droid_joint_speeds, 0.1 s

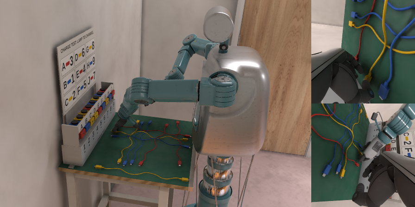R joints 94 64 -125 140 4 -53 39, 412 -213 106, 50 -29 -82, 50 87 0, 10, tips 18 29 106, 18 64 108, 6 43 74. L joints 92 0 -130 72 48 -20 8, 557 -51 12, 58 15 -80, 3 98 20, 10, tips 17 -29 106, 18 -65 108, 6 -43 74. Torso joints 317. Base. Camera 147 1286 847, 13 -89 -43, -98 -17 5

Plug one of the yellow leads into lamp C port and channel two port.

[0.06, 0.03, 0.00, 0.05, 0.06, -0.01, -0.04, 0.90, 0.000, 0.000, 0.000, 0.000, 0.000, 0.000, 0.000, 0.000, 0.000, -0.24, 0.41, 0.58, 0.17, 0.02, 0.10, -0.42, 0.89, 0.000, 0.000, 0.000, 0.000, 0.000, 0.000, 0.000, 0.000, 0.000, -0.017, 0.000, 0.000, 0.00]
